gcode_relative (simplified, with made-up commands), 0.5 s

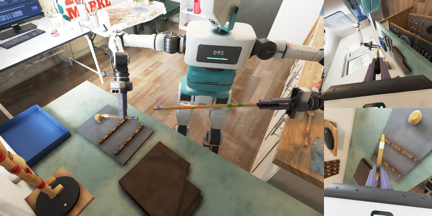R 462 -418 980, 55 7 -83, -83 9 -54, 13. L 371 195 1057, 9 -99 -10, 27 12 -95, 14. Base. Camera 971 -147 1612, -68 -11 -73, -15 99 -1

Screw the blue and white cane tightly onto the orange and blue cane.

T1 G91 G1 X-34.4 Y45.8 Z20.6 A-0.1 B-4.2 C6.4 S8.6
T2 G91 G1 X-0.5 Y0.6 Z0.7 A-1.0 B11.3 C0.9 S0.0
